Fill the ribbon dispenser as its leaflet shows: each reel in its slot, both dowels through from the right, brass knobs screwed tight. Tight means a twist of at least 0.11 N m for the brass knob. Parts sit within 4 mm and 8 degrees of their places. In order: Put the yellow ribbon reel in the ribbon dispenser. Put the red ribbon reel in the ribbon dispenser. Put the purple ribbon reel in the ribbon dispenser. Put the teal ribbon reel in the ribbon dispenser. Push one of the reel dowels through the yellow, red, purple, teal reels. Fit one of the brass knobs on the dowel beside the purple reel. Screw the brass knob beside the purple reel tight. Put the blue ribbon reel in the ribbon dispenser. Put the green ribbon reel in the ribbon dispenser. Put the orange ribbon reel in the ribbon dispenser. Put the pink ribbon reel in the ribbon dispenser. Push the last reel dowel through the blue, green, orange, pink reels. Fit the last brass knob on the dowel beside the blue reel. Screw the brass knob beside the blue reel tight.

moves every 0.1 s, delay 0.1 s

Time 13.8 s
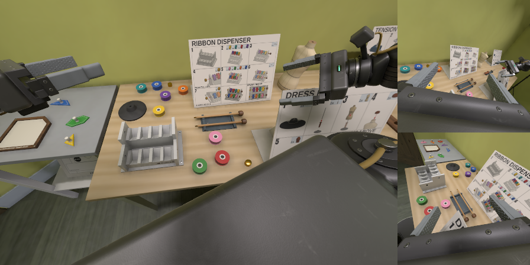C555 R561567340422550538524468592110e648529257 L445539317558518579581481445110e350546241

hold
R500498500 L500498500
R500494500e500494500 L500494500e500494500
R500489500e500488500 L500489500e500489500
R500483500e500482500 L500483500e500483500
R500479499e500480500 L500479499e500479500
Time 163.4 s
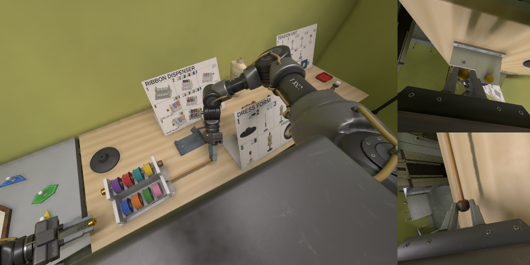C556 R516655318504567426466571562026e561566360 L408646255574551544450500586025e352568176

R498502500
hold
hold
R498501500
R499502499
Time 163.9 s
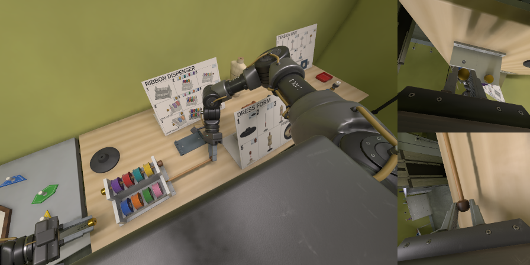C556 R516656318504567426466571562026e561567360 L408646255574551544450500586025e352568176

R499502499
hold
R498501500
R499502499
hold
R499502498
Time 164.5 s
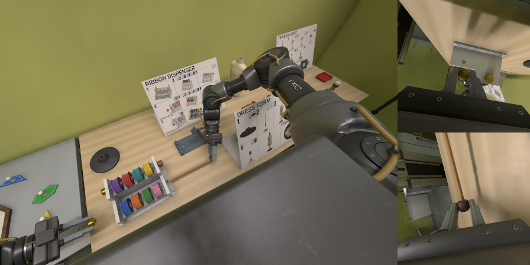C556 R516656318504567426466571562026e561567360 L408646255574551544450500586025e352568176

hold
hold
R499500498
hold
R499500498
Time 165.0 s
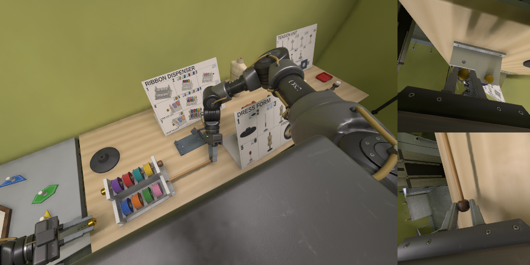C556 R517657318504567426466571562026e561568360 L408646255574551544450500586025e352568176

R499500498
R500500498
R500500498
R499500497
R499499497
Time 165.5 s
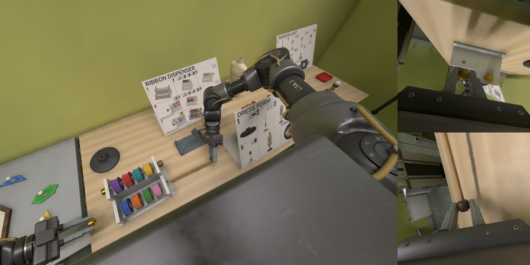C556 R517657317504567426467571563026e562568360 L408646255574551544450500586025e352568176

R499498498
R499499498
R499499498
R499499499
R499498499
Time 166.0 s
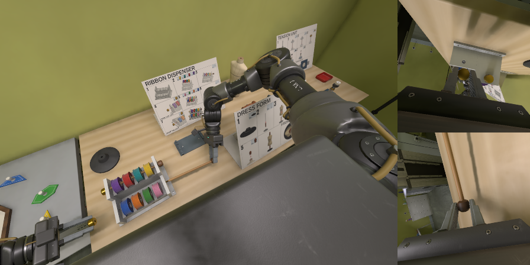C556 R517657316504567426467571563026e562568360 L408646255574551544450500586025e352568176

hold
R499499498
R499498498
hold
hold
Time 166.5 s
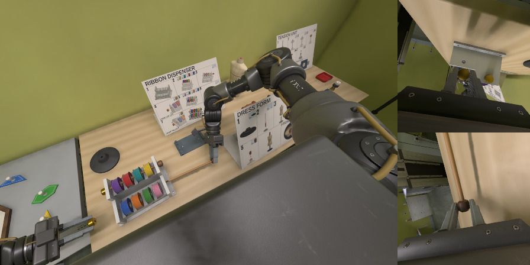C556 R517656316504567426467571563026e563568360 L408646255574551544450500586025e352568176

R499498499
hold
R498498499
hold
R499498499
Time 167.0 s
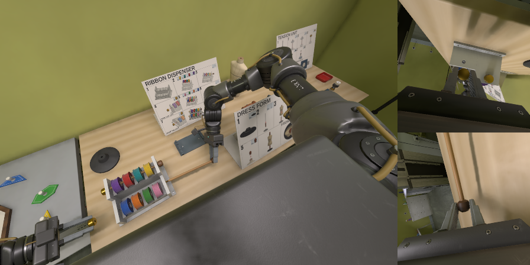C556 R517656316504568426467571563026e563567360 L408646255574551544450500586025e352568176

hold
R498498499
hold
R498498500
hold
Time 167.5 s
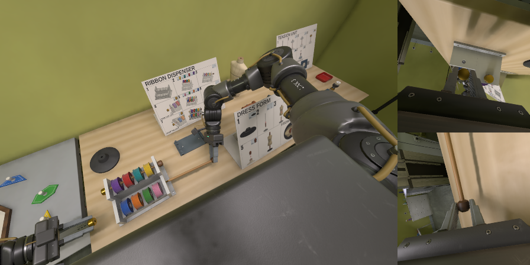C556 R517655316504568426467571563026e563567360 L408646255574551544450500586025e352568176

R497499500
R497499500
R498499501
R498499500
R498499500
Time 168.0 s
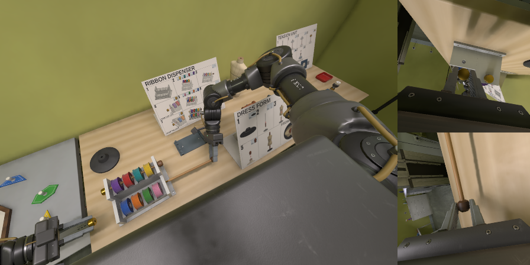C556 R517655317504567426467571563026e562566360 L408646255574551544450500586025e352568176

R497499500
R497500501
hold
hold
R498500501
hold
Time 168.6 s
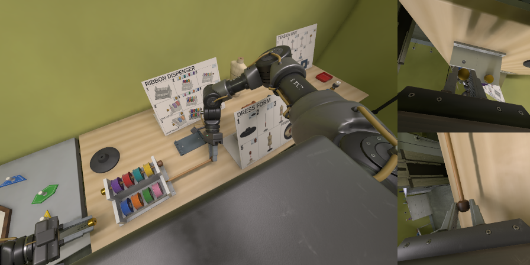C556 R517655317504567426466571562026e562566360 L408646255574551544450500586025e352568176

hold
hold
R502500501
R503500502
R503500502
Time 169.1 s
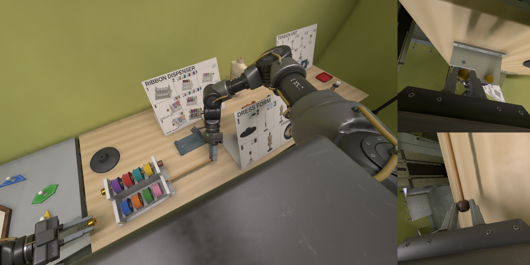C556 R517655318504567426467571562026e562566360 L408646255574551544450500586025e352568176

hold
hold
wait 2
R502502499501498499500
R503504499501496498500
R501503499
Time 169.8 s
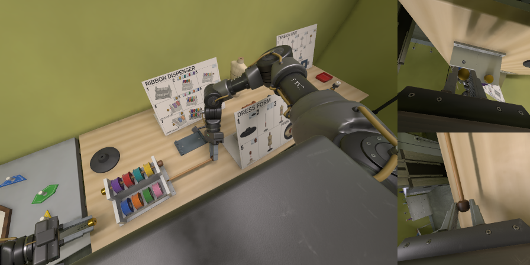C555 R518655318506568427466570563026e561566360 L408646255574551544450500586025e352568176

R499501499
R498500498
R497500497
R495500497
R494500497
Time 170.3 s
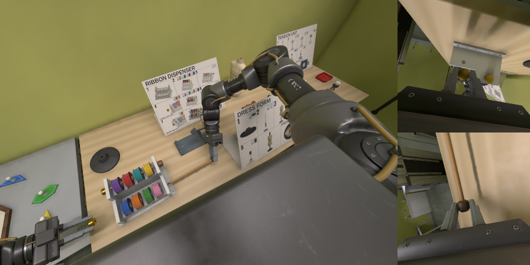C555 R517656318508568427466571562026e559567360 L408646255574551544450500586025e352568176

R494499497
R495499497
R496500497
R496501497
R497500498
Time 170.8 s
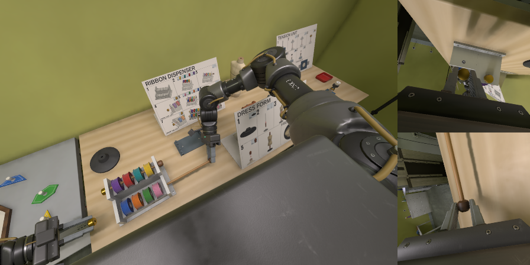C555 R515656316508568427466571562026e558567360 L408646255574551544450500586025e352568176

hold
hold
hold
R494500496 L501502500495500497500
R487500492 L502504501489500493500
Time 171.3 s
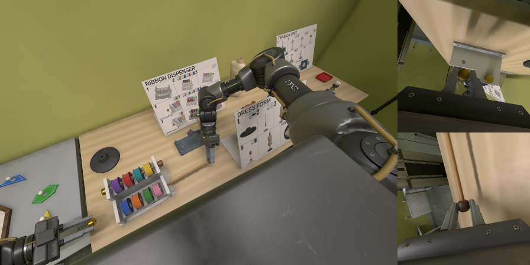C555 R513656315508568427466571562026e557568360 L408647255575551543449502586025e352568176

R480500489502499501500 L503507502481500489500
R477500488505500503500 L504509501476500486500
R475500486508500505500 L505510502473500484500
R473500485510500506500 L506510502472500484500
R472501485511500507500 L507509502471501484500
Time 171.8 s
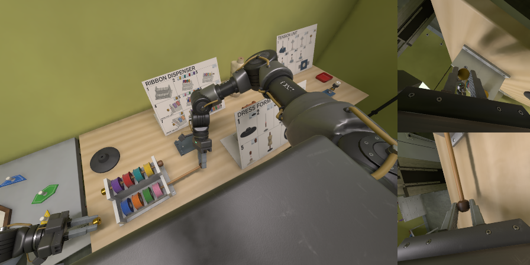C555 R503656309505574433462564567026e553569360 L410650256585545525454543578025e353578184

R471501484512500507500 L506509503471501483500
R472500484512500507500 L506509503473500484500
R472500484511500507500 L506508504475500485500
R472500485511500507500 L510505505482500490500
R472500485511500507500 L513502507491501495500
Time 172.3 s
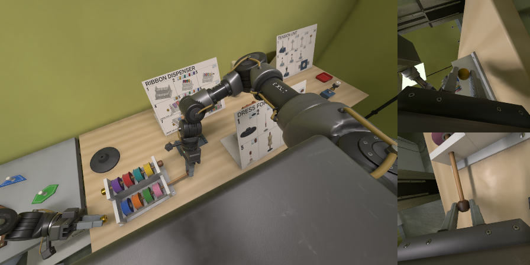C556 R488656301495586449456544578026e544570359 L413655258596527508473584547025e355593201

R473500485512500507500e470499494 L510501505
R475500485511500506500e469498493 L504500502499500500500
R478500487507500504500 L500500500
R482500489
R485500492
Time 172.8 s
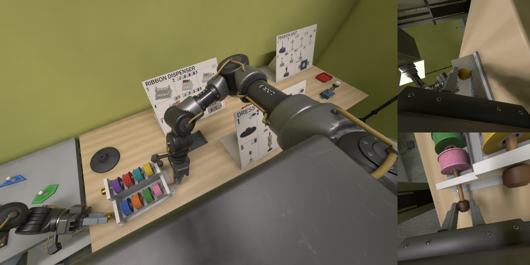C555 R474656294487592464452526584026e528571355 L416655260597525506475587543025e357597206

R487500493
R488500493
R490500493
R494500496
R498500499501500500500
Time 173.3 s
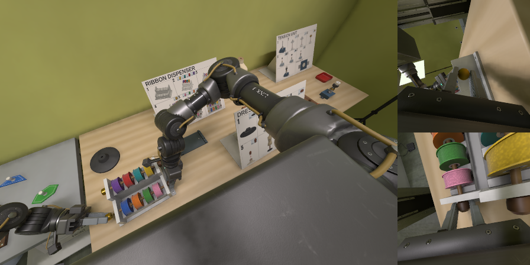C555 R469656291487592464452526584026e522571353 L416655259597525506475587543025e357597206

hold
hold
hold
L501500500500500499500
L503500501
L504500502
